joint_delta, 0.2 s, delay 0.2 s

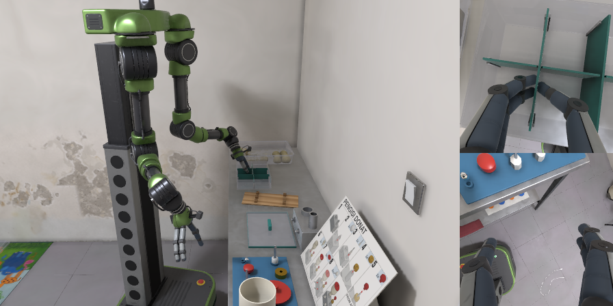R joints 55 -17 109 32 -100 38, 321 -439 917, 32 -28 -91, -16 -96 24, 126, tips 0 -75 146, 12 74 147, -12 74 147. L joints 57 -9 87 42 -89 34, 359 456 841, 40 19 -89, 28 -96 -8, 0, tips 0 8 144, 12 -6 146, -12 -7 146. Torso joints 786. Base. Camera 693 -1421 1672, -21 91 -36, 98 22 -1

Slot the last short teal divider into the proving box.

Ri500500500m500500500 L499500498500502500510t500507500i500493500m500492500 B500500500
